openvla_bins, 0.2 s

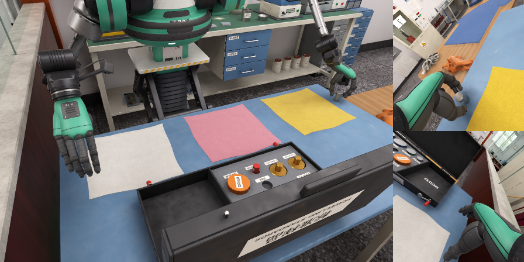R -254 53 613, 0 79 61, 41 56 -72, 96, tips 15 -12 123, 21 106 124, 4 106 125, -13 107 122, -28 104 102. L 590 -155 1049, -1 80 61, -99 -10 12, 36, tips 15 -21 125, 24 -72 126, 7 -72 125, -10 -40 66, -22 -39 60. Base. Camera 546, 1 -79 -61

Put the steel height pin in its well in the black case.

128 128 128 128 128 128 255 128 128 128 128 128 128 128 128 128 128 128 128 128 128 128 128 128 128 128 128 128 67 128 126 128 128 130 128 128 130 128 128 128 128 128 128 128 128 128 128
